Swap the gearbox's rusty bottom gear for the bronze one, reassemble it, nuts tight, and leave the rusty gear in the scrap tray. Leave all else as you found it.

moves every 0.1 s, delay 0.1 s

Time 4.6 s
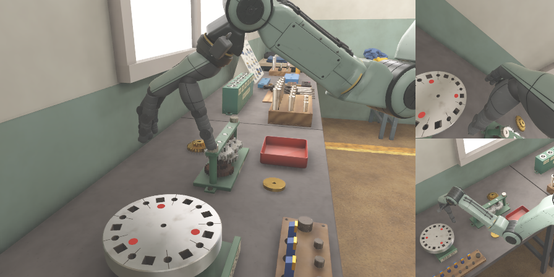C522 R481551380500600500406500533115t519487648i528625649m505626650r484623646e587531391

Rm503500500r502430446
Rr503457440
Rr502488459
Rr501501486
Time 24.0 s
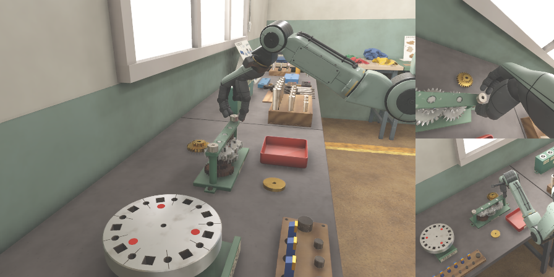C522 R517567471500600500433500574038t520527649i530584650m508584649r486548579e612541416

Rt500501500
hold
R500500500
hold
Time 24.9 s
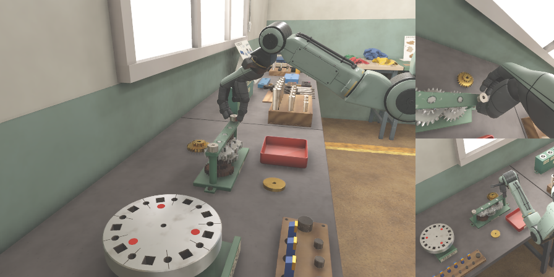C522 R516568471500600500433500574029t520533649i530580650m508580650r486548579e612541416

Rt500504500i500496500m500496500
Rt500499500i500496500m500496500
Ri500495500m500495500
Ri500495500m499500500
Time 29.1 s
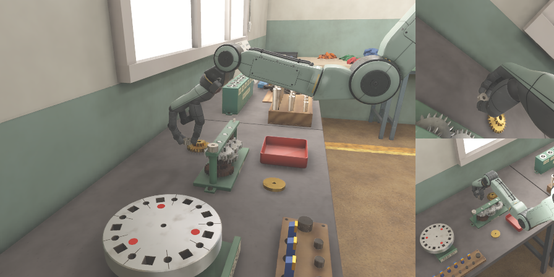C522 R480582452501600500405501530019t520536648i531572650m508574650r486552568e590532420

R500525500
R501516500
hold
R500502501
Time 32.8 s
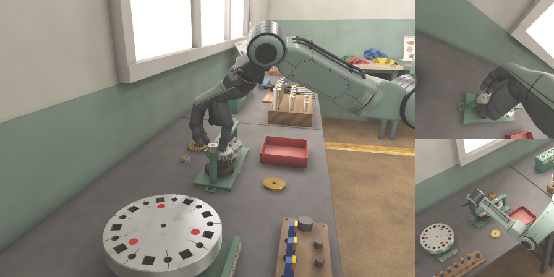C522 R499568415500600500426500567039t519527649i531585650m508585650r486549580e605540401

Rm500495500
Rt500504500i500495500m500495500
Rt500504500i500495500m500495500
Rt500504500i500495500m500495500
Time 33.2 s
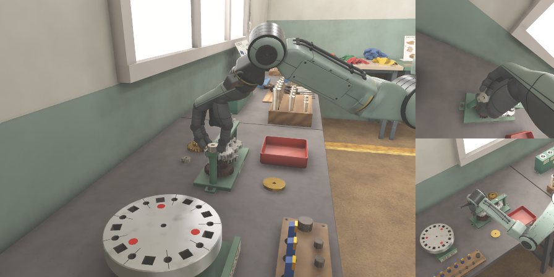C522 R499569415500600500426500567028t519532649i531579650m508579650r486549580e605540401

Rt500504500i500495500m500495500
Rt500504500i500495500m500495500
Rt500499500i500495500m500500499
Rt500501500i499499500m500498499
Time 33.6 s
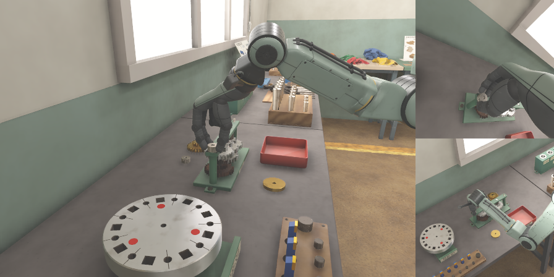C522 R499569415500600500426500567021t519535649i531573650m508575651r486549580e605540401

Rt501513497i498495498m499493497r500500498
Rt502522494i498491497m499489496r500500496
Rt502522493i499490497m499489496
Rt502522493i499490497m500488496r500500497
Rr500500497
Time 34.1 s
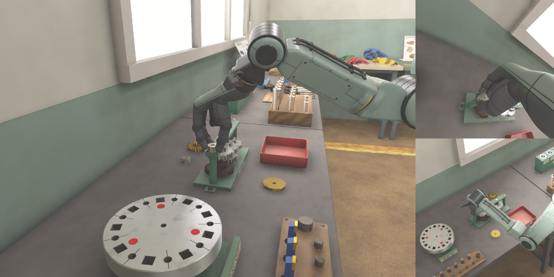C522 R499569415500600500426500567018t520537649i531573650m508574650r486549576e605540401

Ri498490496r500500497
Rt502522493i498489496m499488495r500501497
Rr500501497
Rt502524492r500501497
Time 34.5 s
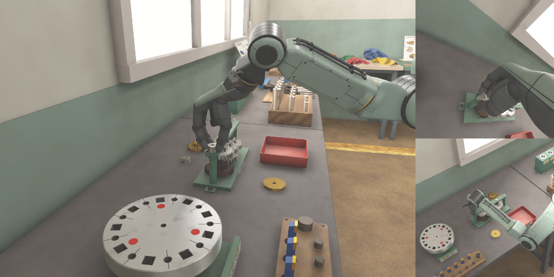C522 R499569415500600500426500567018t520537649i531572650m508574650r486549573e605540401

Rm499487495r500501497
Rt502525491i497489496r500501497
R500500500500498501500i497488496m500487494r500501498
R500500500500489501500t502526491m500487494
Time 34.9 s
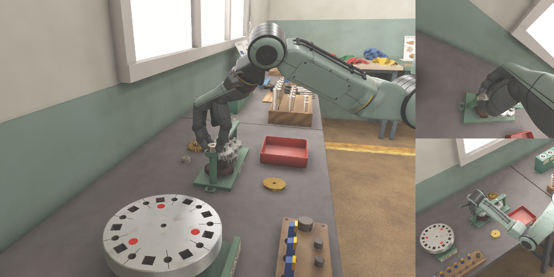C522 R499569415500600500426500567017t520537649i531572650m507574650r486551569e605540401

R500500500500478500500r500501499
R500500500500473500500t502527490i498487495
R500500500500473500500t502530489i498485495m499485494
R500500500500473500500
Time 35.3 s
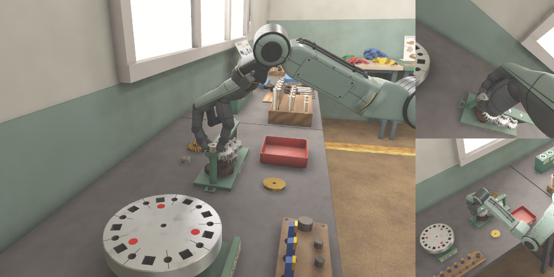C522 R499569415500600500410500544017t520537649i530573650m508573650r486552567e609541403

R500500500500475500500
R500500500500485501500
hold
hold
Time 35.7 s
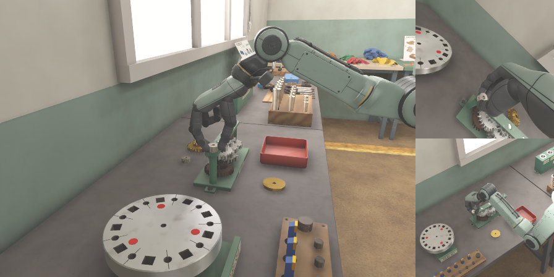C522 R499569415499600501401499511017t520537649i531572650m508573650r486552567e610542406

Rt501523492i498489496m500489495
Rt500508498i499496499m500496499
R500499500499500499500t500499500i500501500m500501500
hold
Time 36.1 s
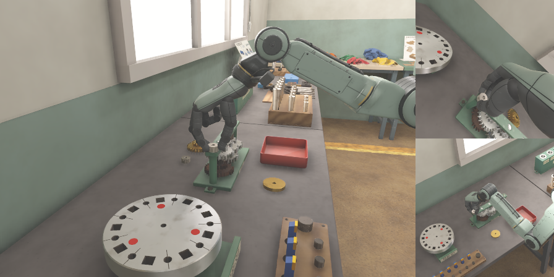C522 R499569415499600500401499511019t520536649i531573650m508574651r486552567e610542406

R500500500i500501500
Rt500500499m500501500
Rt500498500i500503500m500503500
Rt500494500i500508500m500508500r500498503
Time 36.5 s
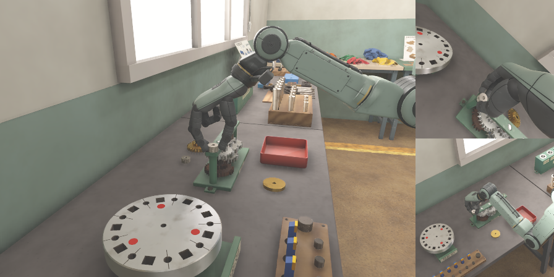C522 R499568415500600500401500511022t520534649i531575650m508575651r486552567e609542406

Rt500492500i500509499m500510499r500497507
Rt500496500i500506500m500506499r500497509
Rr500498507
Rr500500505
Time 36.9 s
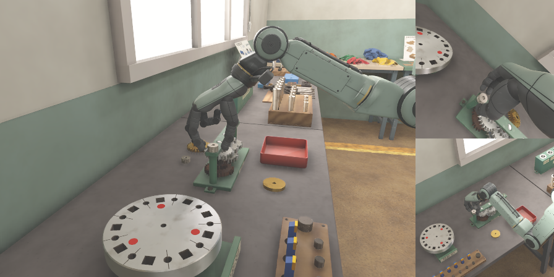C522 R499568415500600500401500511038t520528649i531583650m508584650r486548575e609542406

Rr500500503
Rr500500502
hold
Rr500500501
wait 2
R499500501
R492500509500502500500
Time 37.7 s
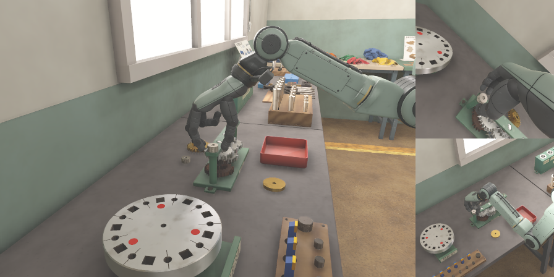C522 R499568415500600500401500511037t520528649i531583650m508584650r486548580e609542406

R485500516500505500500
R481500515500506500500
R479500508501506501500t499504500
R479500496501506501500t501508499
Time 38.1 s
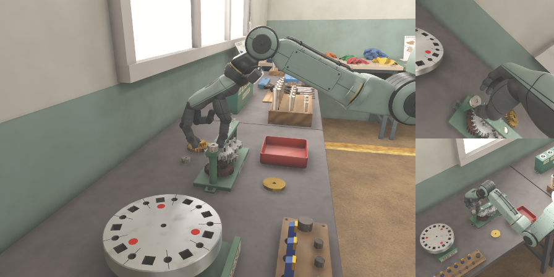C522 R494569420500600500401501517043t518522649i531583650m508584650r486548580e604540408

R484500486500506500500t503508499
R494500481500506500500t505505500
R505500479500506501500t508502501
R515500485500506501500t506498501
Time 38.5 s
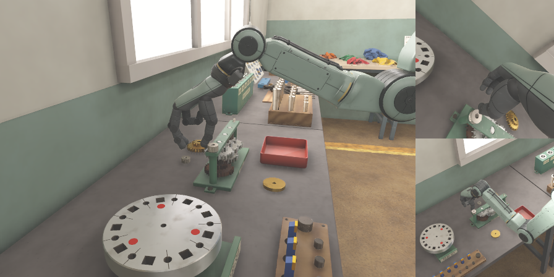C522 R487569417500600500403500525031t516534648i531583650m508584650r486548580e599538406

R520501494500506500500t504494501
R520501504500506500500t501492501
R516501513500506500500t498492501
R508500519500506499500t495493501
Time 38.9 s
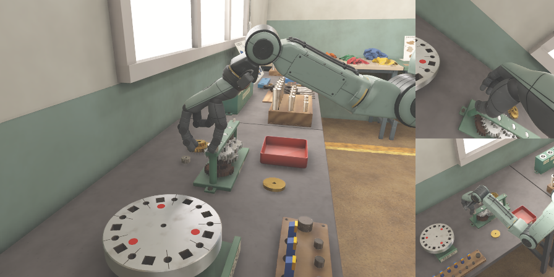C522 R494568414499600500406499534032t526533648i531583650m508584650r486548580e606540404

R499500522500506499500t492497500
R489500519500506500500t492501500
R482500513500506500500t494505499
R479500501501506500500t498508499
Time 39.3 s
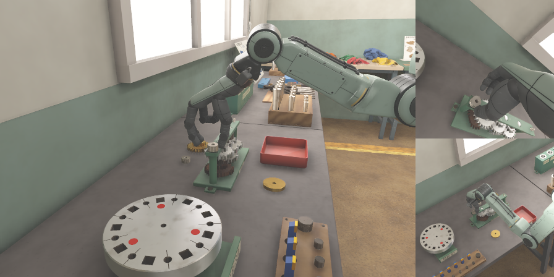C522 R495568421500600500410500543044t518521649i531583650m508584650r486548580e605540406

R481500491501506501500t502509499
R489499483500506501500t507508500
R499500478500506500500t509503500
R510500481500506500500t509497501
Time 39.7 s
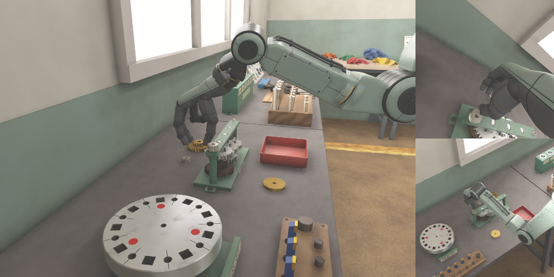C522 R489568420500600500414500551031t513534647i531583650m508584650r486548580e599538405

R518501488500506500500t506492502
R521501499500506500500t501490502
R520501509500506500500t498490502
R512500517500506500500t495492501
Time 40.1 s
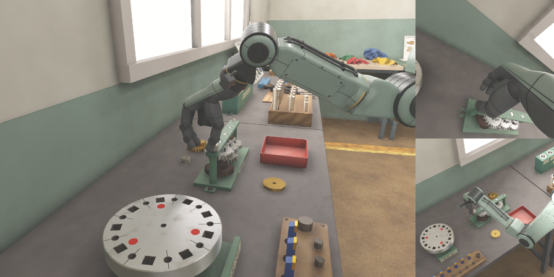C522 R494568415500600500419500558032t526533648i531583650m508584650r486548580e603539402

R503500521500506500500t494496500
R494501520500506500500t493501500
R486500516500505500500t495505499
R480499506500504500500t498508499
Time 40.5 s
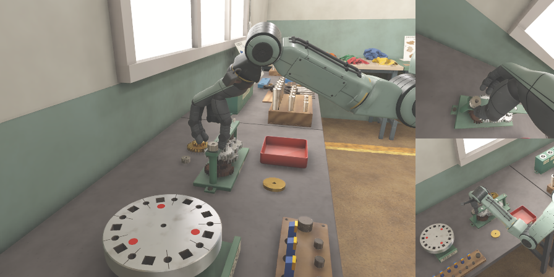C522 R497568422500600500425500566045t519520649i531583650m508584650r486548580e604540403

R478500495500503500500t503510499
R484499484t506508500
R493499477t510504501
R505500478t509497502
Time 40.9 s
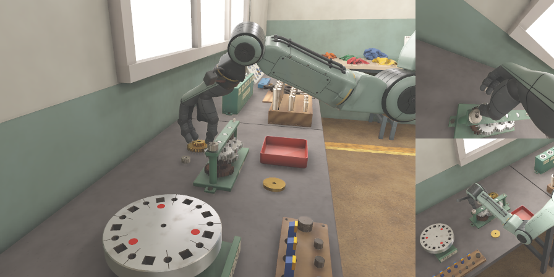C522 R490568423500600500427500569031t513534647i531583650m508584650r486548580e597537403

R515501482t506493502
R523500491t502491502
R525499498500500500500t499492501
R516499500t497494500
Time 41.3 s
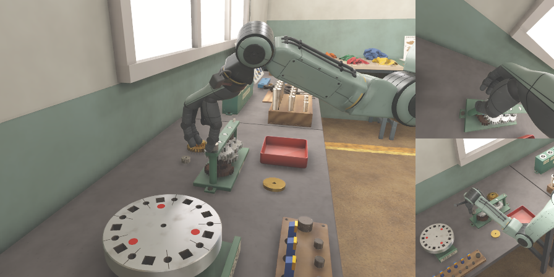C522 R495568415500600500428500569033t524532649i531583650m508584650r486548580e601539401

R505500500t497498500
Rt497501500
hold
hold
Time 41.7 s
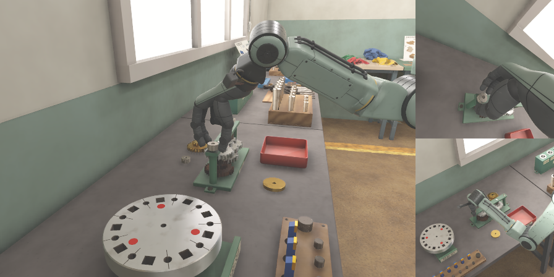C522 R499568415500600500428500569038t521527649i531583650m508584650r486548580e605540401

hold
R499500512
R497500523
R492500523
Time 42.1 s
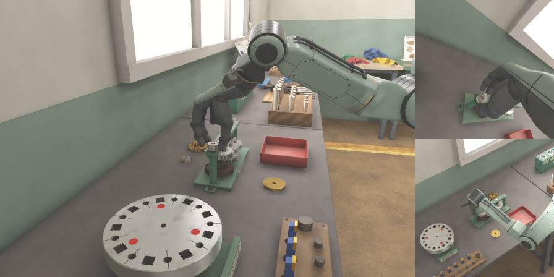C522 R499568417500600500428500569037t520528649i531583650m508584650r486548580e605540401

R485499518t500503499
R479499508t501506499
R477500496t503507499
R483500485t505505499
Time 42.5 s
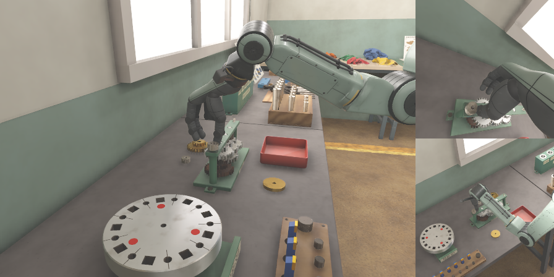C522 R494567425500600500428500569038t516527649i531583650m508584650r486548580e600538404

R492499477t507501500
R505500477t506497501
R515500482t503495501
R523500491t500494501
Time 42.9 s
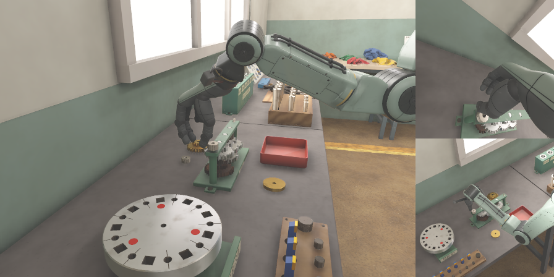C522 R490567418500600500428500569031t522534648i531583650m508584650r486548580e597537402

R525499498t498495501
R517499501t497496501
R505499500500500499500t497499500
hold
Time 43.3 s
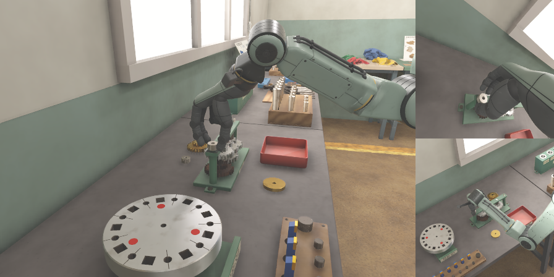C522 R499567415499600500428499569037t522528649i531583650m508584650r486548580e605540401

Rt499501500
hold
hold
hold
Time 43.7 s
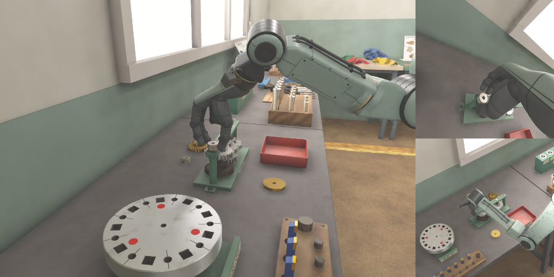C522 R499567415500600500428500569037t520528649i531583650m508584650r486548580e604540401

hold
R500502500t500503500i500497500m501499501
R500503500t500506500i500494500m500496501
Ri500494500m500495500
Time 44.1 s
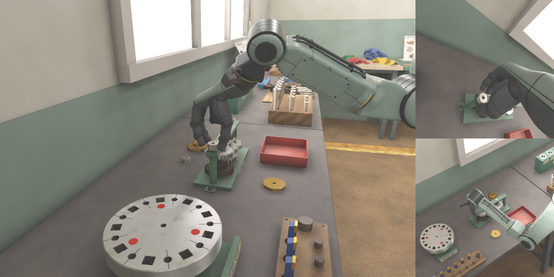C522 R499567415500600500428500569036t520529649i531583650m508584650r486548580e604540401

Rt499505500i500494500m500494500
Rt499505500i500494500m500494500
Rt500505500i500494500m500494500
Rt500500499i500494500m500494500
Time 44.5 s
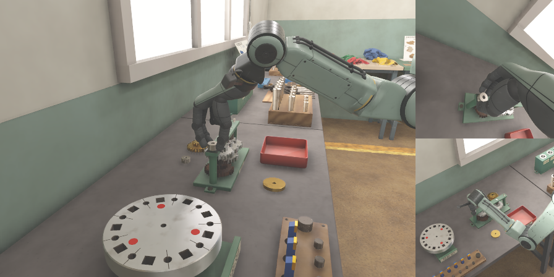C522 R499568415500600500428500569023t519535649i531575650m508577650r486548580e605540401

Rt500505499i499497499m500498499
Rt501513496i498495497m500495497r500501497
Rt502520495i498492497m500493496r500500496
Rt502520494i499491497m500492496
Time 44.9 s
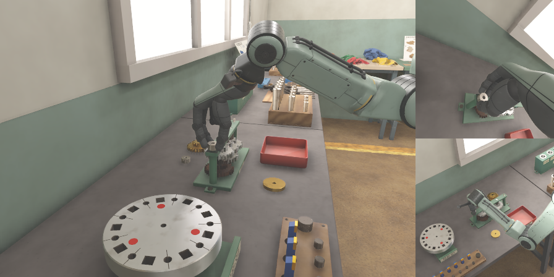C522 R499568415500600500428500569019t519536649i531573650m508575650r486549578e604540401

Rr500500497
R500500500500498500500r500500497
R500500500500485500500i498491497r500500497
R500500500499472500500r500501497
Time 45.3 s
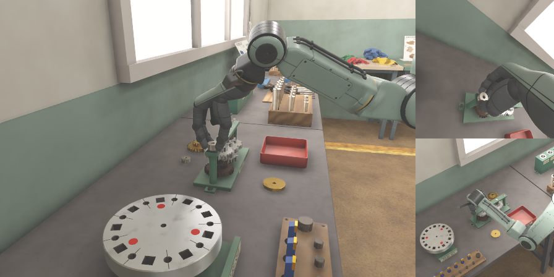C522 R499568415501600500425500566018t520537649i532573650m509575650r486549574e605540401

R500499500499466500500m499492497r500501497
R500500500500466501500
R500500500500467501500r500501497
R500500500499467500500
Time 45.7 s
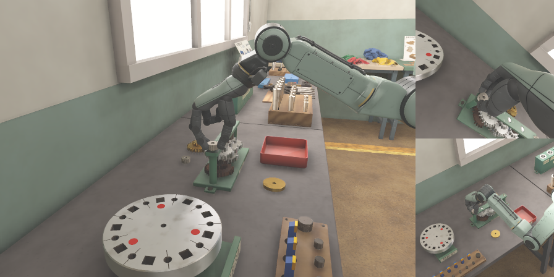C522 R499568415500600500402500521018t520537649i531573650m508575650r486550571e609542405

R499500501499466500500
R499500501500466500500r500501498
R499499500500468500500
R499497500499480500500
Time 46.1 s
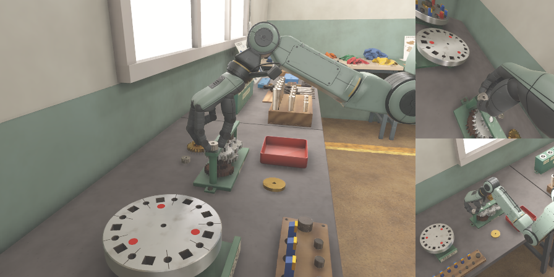C522 R499568415500600501405500470018t520537649i531573650m508575650r486551568e606540410

R499495500499493500500
hold
hold
hold
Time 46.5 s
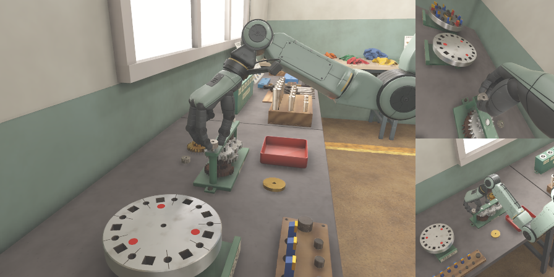C522 R499567415500600500409500458018t520537649i531573650m508574650r486551567e603539412

hold
hold
R499492500500502500500t500517495m500493497
R497485499500504500500t500516495
R486486497500509500500i498492498m500494498
